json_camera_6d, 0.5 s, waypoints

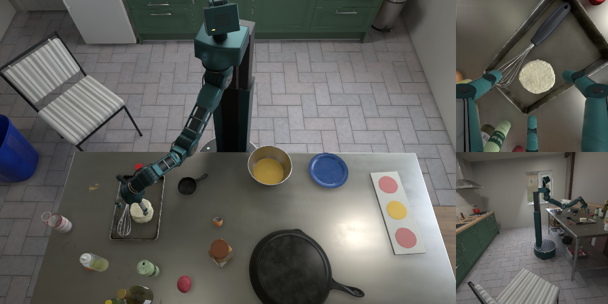R -415 227 1344, -15 52 84, 95 -17 28, 115, tips 0 -66 152, 57 33 153, -57 33 153. Base. Camera 2306, -2 -48 -88
{"arm": {"position": [-0.415, 0.227, 1.344], "rotation": [-0.285, -0.840, 0.462, 0.946, -0.168, 0.277], "gripper": 0.115, "thumb": [0.000, -0.066, 0.152], "index": [0.057, 0.033, 0.153], "middle": [-0.057, 0.033, 0.153]}, "base": [0.000, 0.000, 0.000]}

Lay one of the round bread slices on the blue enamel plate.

{"arm": {"position": [-0.415, 0.234, 1.359], "rotation": [-0.111, -0.871, 0.479, 0.990, -0.056, 0.128], "gripper": 0.115, "thumb": [0.000, -0.066, 0.152], "index": [0.057, 0.034, 0.153], "middle": [-0.057, 0.033, 0.152]}, "base": [0.000, 0.000, 0.000]}
